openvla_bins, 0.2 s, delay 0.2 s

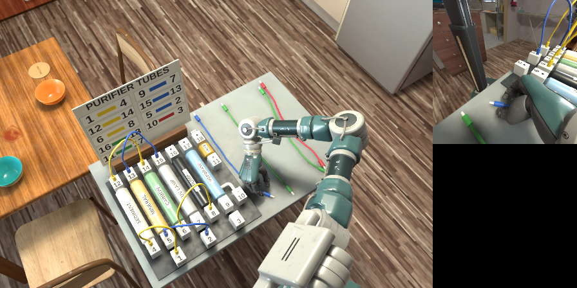R 165 155 1367, 48 67 57, -53 74 -42, 12, tips 15 28 125, 15 65 125, 6 44 74, -10 40 66, -21 39 59. Base. Camera 2092, -1 -50 -87

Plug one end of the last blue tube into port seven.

128 128 128 128 128 128 33 128 128 128 128 128 128 128 128 128 128 128 128 128 128 128 128 128 128
